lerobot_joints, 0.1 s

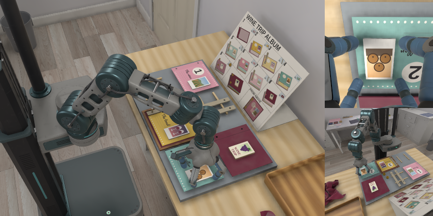R joints 88 -50 30 89 0 62 -84, 403 -432 59, 0 0 -100, 70 72 0, 93, tips 0 -56 157, 56 0 157, 0 56 157, -56 0 157. Torso joints 504. Base. Camera 59 -1006 1111, 23 63 -74, 94 -35 0
{"j1.pos": 88.3, "j2.pos": -50.2, "j3.pos": 29.7, "j4.pos": 88.6, "j5.pos": 0.2, "j6.pos": 61.8, "j7.pos": -84.2, "grip.pos": 58, "thumb_x.pos": 0.0, "thumb_y.pos": -56.0, "thumb_z.pos": 157.3, "index_x.pos": 55.6, "index_y.pos": 0.0, "index_z.pos": 157.0, "middle_x.pos": 0.0, "middle_y.pos": 55.6, "middle_z.pos": 157.3, "ring_x.pos": -55.6, "ring_y.pos": 0.0, "ring_z.pos": 157.1, "t1.pos": 503.5, "forward.pos": 0.0, "left.pos": 0.0, "turn_left.pos": 0.0}

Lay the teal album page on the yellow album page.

{"j1.pos": 88.4, "j2.pos": -50.4, "j3.pos": 30.5, "j4.pos": 89.6, "j5.pos": 0.1, "j6.pos": 60.0, "j7.pos": -84.1, "grip.pos": 58, "thumb_x.pos": 0.0, "thumb_y.pos": -56.1, "thumb_z.pos": 157.0, "index_x.pos": 55.6, "index_y.pos": 0.0, "index_z.pos": 157.0, "middle_x.pos": 0.0, "middle_y.pos": 55.7, "middle_z.pos": 157.2, "ring_x.pos": -55.6, "ring_y.pos": 0.0, "ring_z.pos": 157.1, "t1.pos": 503.6, "forward.pos": 0.0, "left.pos": 0.0, "turn_left.pos": 0.0}
